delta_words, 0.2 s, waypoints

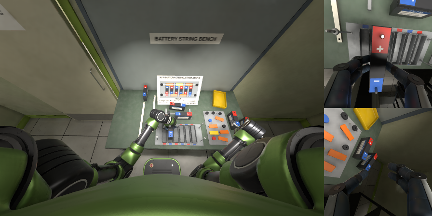R 555 699 265, 63 56 53, 43 -83 36, 44, tips 0 -31 145, 12 30 147, -12 30 147. L 65 804 284, 10 99 0, 99 -10 -3, 28, tips 0 22 144, 12 -23 147, -12 -23 147. Base. Head 0 60. Camera 1834, 0 87 50, 100 0 0

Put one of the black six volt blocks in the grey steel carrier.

R right 0 tipaway 0 open 1t500500501i500500500m500500500 L right 7 down 24 near 1 tipaway 0 close 15t500474488i500525490m500525491 B500500500 E500500
